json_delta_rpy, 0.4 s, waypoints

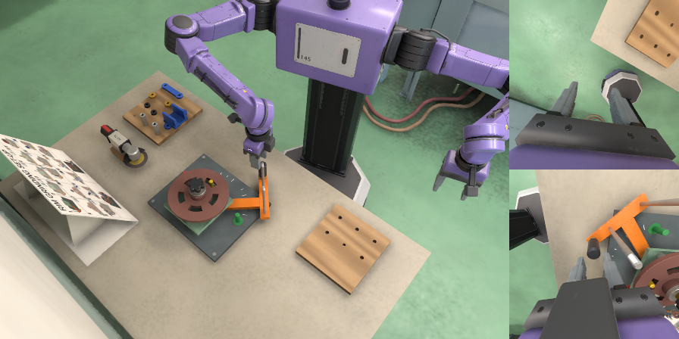R 464 -70 942, 0 -1 -100, 100 -2 0, 35. L 401 451 1021, 0 0 -100, 1 -100 0, 59. Base. Camera 1121 276 1965, -50 -28 -82, -43 90 -4

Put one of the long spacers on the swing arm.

{"right": {"position": {"x": -10.6, "y": -171.9, "z": 12.0}, "rotation": {"roll": -11.4, "pitch": 0.3, "yaw": 0.0}}, "left": {"position": {"x": -0.3, "y": -0.4, "z": 0.3}}}
